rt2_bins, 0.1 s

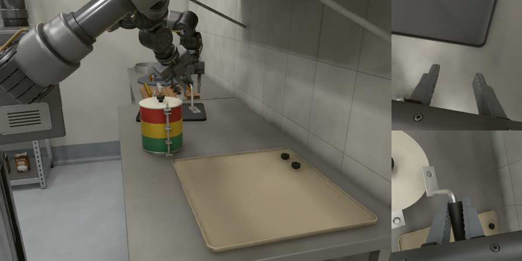R 519 -49 253, 57 36 -74, 80 -7 59, 17. L 660 262 148, 1 0 -100, 91 -41 1, 49. Base. Camera 133 -1055 484, 36 87 -35, 92 -38 0

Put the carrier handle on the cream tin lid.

0 118 143 133 128 128 129 255 128 128 128 128 128 128 142 128 128 128
